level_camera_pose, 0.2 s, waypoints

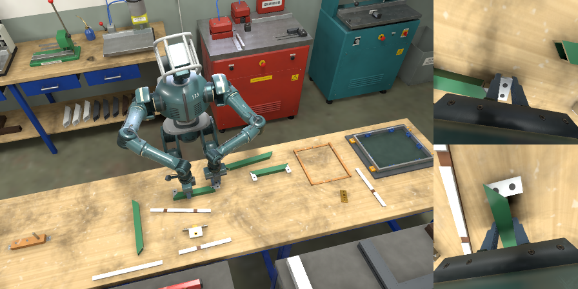R -217 1333 903, 0 100 -1, -21 1 98, 30. L -76 1334 968, 0 100 1, 96 0 27, 22. Base. Camera 2250, -4 73 68, 100 5 0
R446833476500600499479501598030 L481833492500600501596500527022 B500500500

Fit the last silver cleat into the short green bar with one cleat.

R446834476500600499479501598000 L480833491500600501598500521000
